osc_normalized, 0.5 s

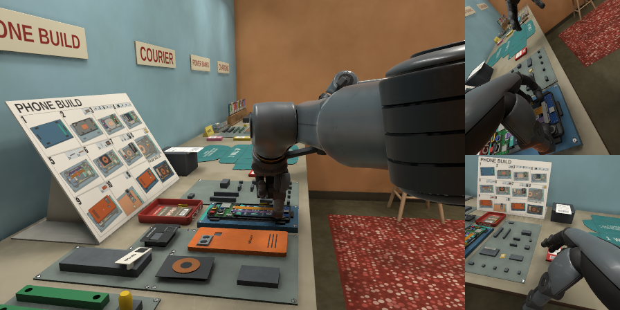R 455 -326 910, 4 52 -85, 100 -8 0, 96, tips 17 -13 122, 29 106 123, 6 107 125, -18 107 121. L 490 -16 821, -1 0 -100, -23 97 0, 27, tips 17 -16 108, 27 -75 109, 6 -45 64, -14 -43 56. Base. Camera 404 633 1083, 26 -94 -21, -97 -26 -3

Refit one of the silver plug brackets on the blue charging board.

[0.000, 0.000, 0.000, 0.000, 0.000, 0.000, -1.00, 0.000, 0.000, 0.000, 0.000, 0.000, 0.000, 0.000, 0.000, 0.000, 0.000, 0.000, 0.000, -0.003, -0.004, 0.081, 0.000, 0.000, 0.000, 0.41, 0.000, 0.000, 0.000, 0.000, 0.000, 0.000, 0.000, 0.003, 0.012, 0.000, 0.003, 0.010, 0.000, 0.000, 0.000]
